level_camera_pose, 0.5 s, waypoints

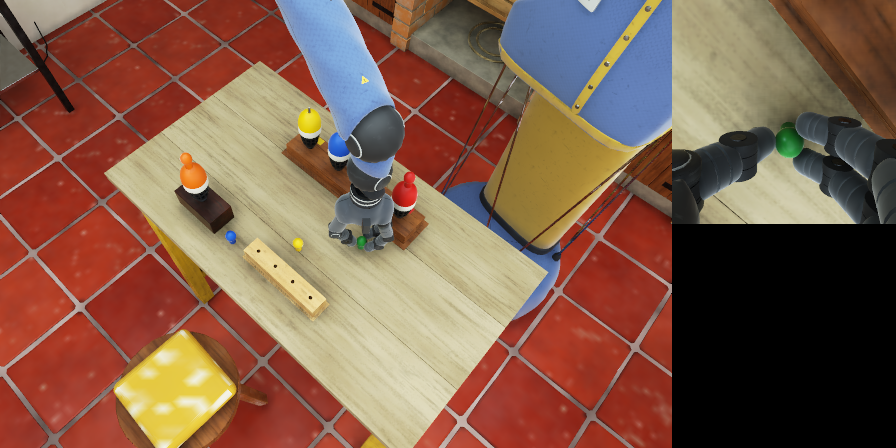R 73 955 474, 0 100 0, 100 0 5, 14, tips 0 -18 177, 15 18 178, -15 18 178. Base. Camera 992, 2 88 47, 100 -2 0
R518739368500600500600500505014t500500500i500500500m500500500 B500500500

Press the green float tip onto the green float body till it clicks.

R518738368500600500600500505000t500507497i500496498m500496498
